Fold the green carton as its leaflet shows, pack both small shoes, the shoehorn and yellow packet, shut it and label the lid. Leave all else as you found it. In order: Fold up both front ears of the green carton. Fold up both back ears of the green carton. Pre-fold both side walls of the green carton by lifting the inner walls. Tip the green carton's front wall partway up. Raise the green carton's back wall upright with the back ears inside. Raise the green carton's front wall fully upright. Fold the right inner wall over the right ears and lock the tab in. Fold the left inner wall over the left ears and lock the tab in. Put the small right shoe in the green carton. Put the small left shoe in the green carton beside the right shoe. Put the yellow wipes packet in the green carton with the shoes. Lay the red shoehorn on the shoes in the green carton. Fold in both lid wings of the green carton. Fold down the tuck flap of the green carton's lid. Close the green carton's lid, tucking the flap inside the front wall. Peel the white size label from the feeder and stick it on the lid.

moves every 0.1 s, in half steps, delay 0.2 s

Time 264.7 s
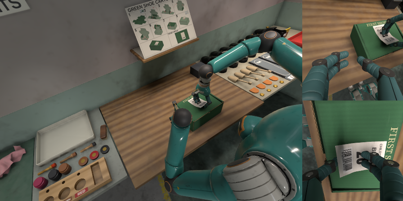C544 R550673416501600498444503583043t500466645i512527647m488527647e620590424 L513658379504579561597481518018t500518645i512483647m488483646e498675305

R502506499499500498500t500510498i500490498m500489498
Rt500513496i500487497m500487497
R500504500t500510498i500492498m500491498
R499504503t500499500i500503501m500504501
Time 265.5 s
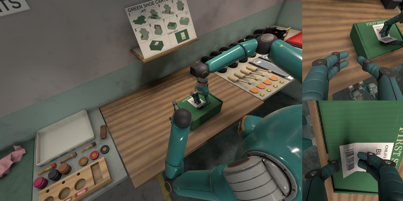C544 R550674416503600495444506582036t500470645i512523645m488523645e619592424 L513658379505579561597481517018t500518645i512483647m488483646e498675305

R511508489497500497500t500492499i500528499m500529499
R508508493497500497500t500499500i500524499m500524499
R508510493t500502500i500520498m500520498
Ri500514499m500515499
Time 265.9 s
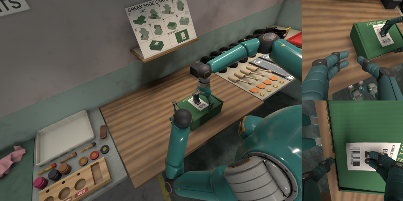C544 R553673412505600493443508582083t500449645i512550645m488549646e621591424 L513658379505579561597481517018t500518645i512483647m488483646e498675305

R503510501m500510499
Ri500505500m500506500
Ri500501501m500502501
Ri500499501m500500501
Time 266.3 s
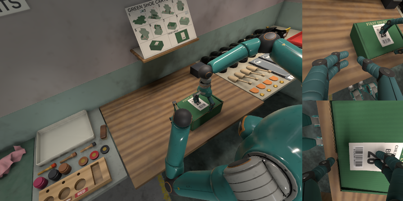C544 R553673411504600493444508582090t500451645i512558645m488558645e621591424 L513658379505579561597481517018t500518645i512483647m488483646e498675305

Ri500497501m500498501
Ri500496501m500497501
Ri500495502m500496501
Ri500494502m500495502
Ri500493502m500494502
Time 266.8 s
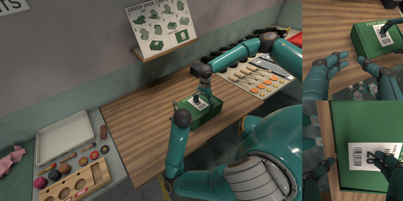C544 R553673412504600494444508582088t500451645i512556646m488556646e621591424 L513658379505579561597481517018t500518645i512483647m488483646e498675305

Ri500492501m500493501
Ri500491501m500492501
Ri500490501m500491501
Ri500491501m500491501
Ri500491500m500490500
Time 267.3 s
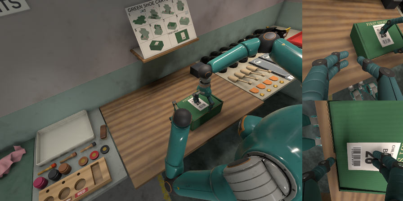C544 R553672412504600494444507582084t500451645i512551647m488553647e621591424 L513658379505579561597481518018t500518645i512483647m488483646e498675305

Ri500492500m500491500
R507510495m500492500
R509496490
R515484483m500497500
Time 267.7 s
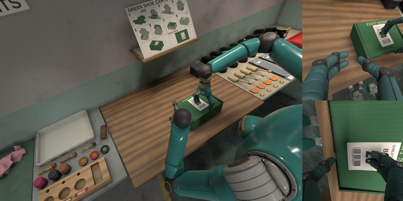C544 R553673412504600494444508582078t500450645i512547646m488545647e621591424 L513658379505579561597481517018t500518645i512483647m488483646e498675305

R518482475i500499500m500502500
R521492468i500504500m500505500e513482499
R517508473i500505500
R511518485m500504500
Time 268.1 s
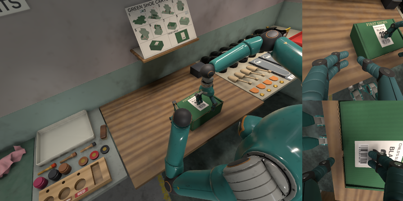C544 R557670407505600492444509582076t500450645i512543647m488544647e623588424 L513658379505579561597481517018t500518645i512483647m488483646e498675305

R506518493
R502508499
R497492503497500499500i500501500
R491478510495500498500
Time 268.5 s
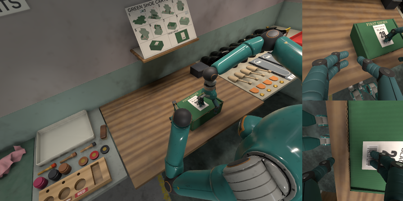C544 R558672405505600492444509582080t500450645i512547647m488548647e624588425 L513658379504579561597481517018t500518645i512483647m488483646e498675305

R482476525495500498500
R476484536497500497500
R472498542
R473510539
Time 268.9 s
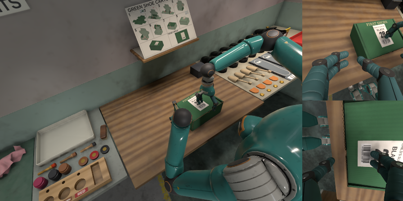C544 R555668409507599489444513582080t500451645i512547647m488548647e622589424 L513658379504579561597481517018t500518645i512483647m488483646e498675305

R483520527503500501500
R491526515506500504500
R498520505
R500510500503500501500e497496499
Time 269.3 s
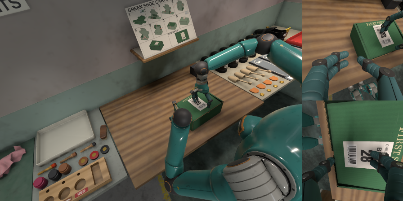C544 R551672415506599491444511582080t500451645i512547647m488548647e619592424 L513658379504579561597481518018t500518645i512483647m488483646e498675305

R499496503i500501500
R494486507
R488486518503500501500
R484498524506500504500
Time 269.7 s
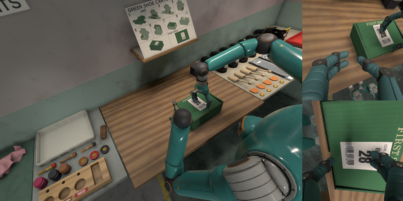C544 R550671416506600492444510582080t500451645i512547647m488548647e619591424 L513658379505579561597481517018t500518645i512483647m488483646e498676306

R488514518510500509500
R493526509513500510500
R498522505509500505500
R499512503
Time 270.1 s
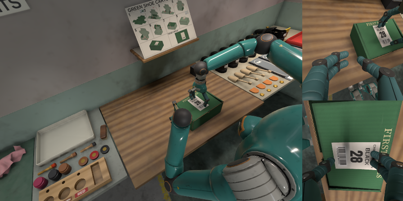C544 R547673420500600499444501583080t500451645i512547647m488548647e619592424 L513658379505579561597481517018t500518645i512483647m488483646e498676306

R501510502500500500500
Ri500503500
Rm500503500
hold
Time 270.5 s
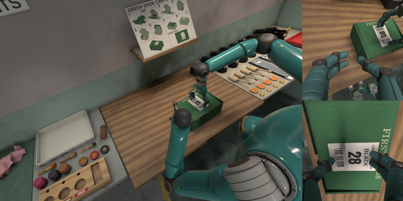C544 R547673421499600501444498583078t500451645i512546646m488546646e619591424 L513658379504579561597481517018t500518645i512483647m488483646e498676305

Ri500504500m500504500
R500502500
R500494500i500505500
R501480502i500504501m500504501
R501466502i500501500m500501500
R500474500i500498500m500499500
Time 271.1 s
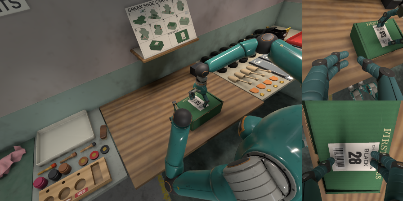C544 R547673420499600501443499582082t500450645i512550646m488549646e619591424 L513658379505579561597481518018t500518645i512483647m488483646e498676306

Rm500498500
Rm500498500
hold
R500496500 Lt500505500i500495500m500495500
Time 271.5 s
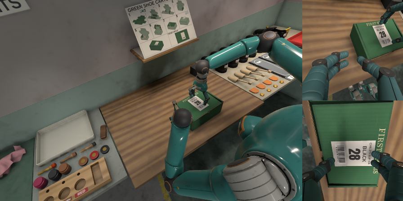C544 R547668421499600500444499583081t500451645i512549646m488549647e620589424 L513658379505579561597481517018t500518645i512483647m488483646e498676306

R505474502e507480495 Lt500513500i500487500m500487500
R515452505e520466496 Lt500518500i500481500m500481500
R541450511 Li500485500
R569466519
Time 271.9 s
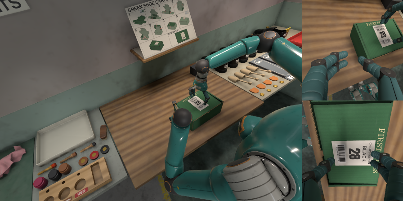C544 R548664421499600501444499583080t500451645i512548646m488548647e622585423 L513658379504579561597481517032t500526645i512476647m488477646e498675305

R580466526
R580468526
R579470524e578480500
R576472523e574480496
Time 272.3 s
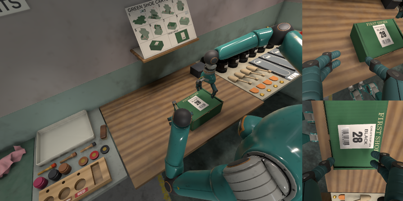C544 R562656425499600501444499583080t500451645i512548646m488548647e638581425 L513658379505579561597481517055t500537645i512465647m488464646e498675305

R564476519
R552482516
R529490508
R510496503
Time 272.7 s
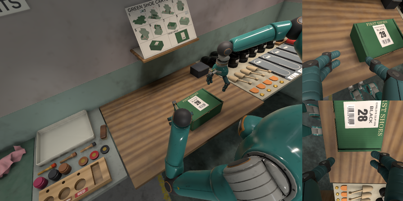C544 R577650430499600501443499582080t500451645i512548646m488548647e653578424 L513658379505579561597481517056t500537645i512464647m488464646e498675305

hold
hold
hold
hold
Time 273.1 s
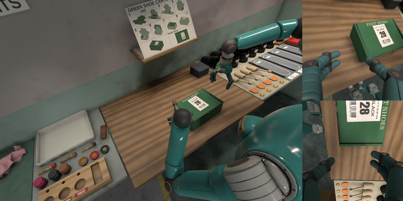C544 R580649430499600501443499582080t500451645i512548646m488548647e654578424 L513658379505579561597481517056t500537645i512464647m488464646e498675305

hold
L499500498
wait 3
R484516476499502498500
R467530451497502499500
R456540436497502497500
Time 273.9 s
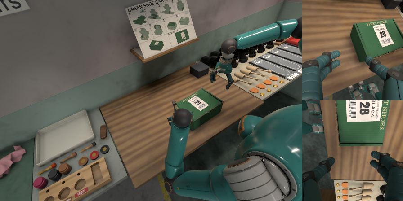C544 R580650430500600501444499583080t500451645i512548646m488548647e652578424 L513658379505579561597481517056t500537645i512464647m488464646e498675305

R452544431497502497500 L500500500
R451546427497502499500e431510500
R451544427497502499500e429510497
R455542432497502499500e430514494
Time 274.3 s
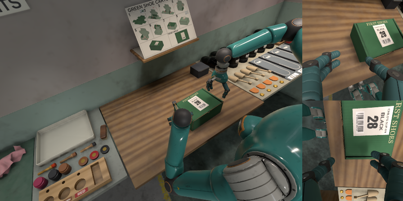C544 R570659416502600498445503584080t500451645i512548646m488548647e639581425 L513658379504579561597481518056t500537645i512464647m488464646e498675305

R460542439496502500500e439518493
R473544461
R489542483
R498536494
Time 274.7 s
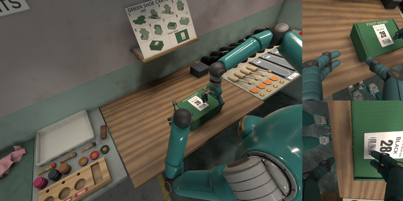C544 R561668402503600496446505584080t500451645i512548646m488548647e626584424 L513658379504579561597481518056t500537645i512464647m488464646e498675305

R499524498500500500500
R500512500
hold
hold
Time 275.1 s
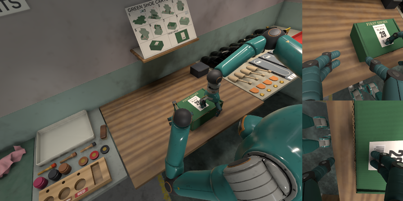C544 R560674401502600496447504584080t500451645i512548646m488548646e624587424 L513658379504579561597481517056t500537645i512464647m488464646e498675305

hold
R502508499i500500501
Rm500501501
hold
R500502500
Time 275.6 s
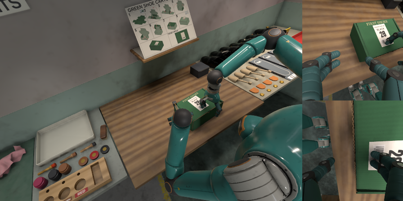C544 R560674401502600497447503585080t500450645i512548646m488548646e625587424 L513658379505579561597481517056t500537645i512464647m488464646e498675305

R500492500
R500474500
R502456504
R512446514
R524444531
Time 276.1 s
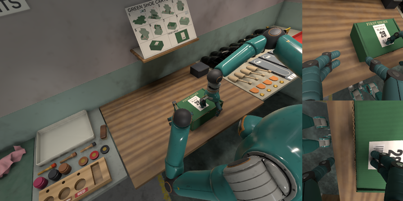C544 R560670401502600496447505584081t500450645i512548647m488549647e626585424 L513658379505579561597481517056t500537645i512464647m488464646e498675305

R538450551
R549456566e566480503
R554460573e570482502
R553462571e563490500
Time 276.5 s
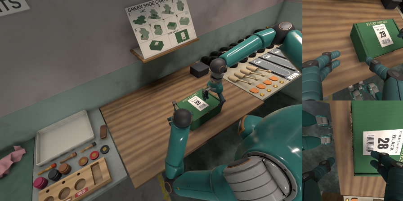C544 R566659409502600496446505584081t500450645i512548647m488549647e638580425 L513658379505579561597481517056t500537645i512464647m488464646e498675305

R546468563e551494498
R536472550
R520486528
R506496508
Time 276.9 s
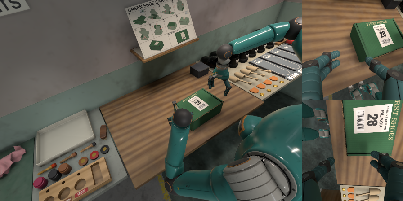C544 R577651424502600496446505584081t500450645i512548647m488549647e650578424 L513658379504579561597481517056t500537645i512464647m488464646e498675305

hold
hold
hold
hold
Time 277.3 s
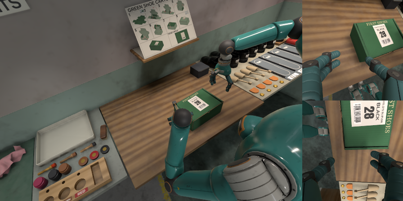C544 R578650426503600496446505584081t500450645i512548647m488549647e650578424 L513658379505579561597481518056t500537645i512464647m488464646e498675305

hold
hold
hold
hold
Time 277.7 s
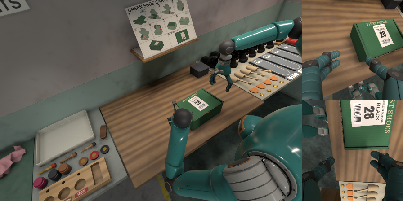C544 R578650426503600496446505584081t500450645i512548647m488549647e650578424 L513658379505579561597481517056t500537645i512464647m488464646e498675305

hold
hold
hold
hold
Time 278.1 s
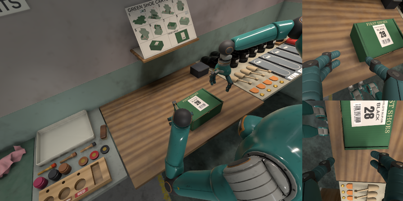C544 R578650426503600496446505584081t500450645i512548647m488549647e650578424 L513658379505579561597481517056t500537645i512464647m488464646e498675305

done
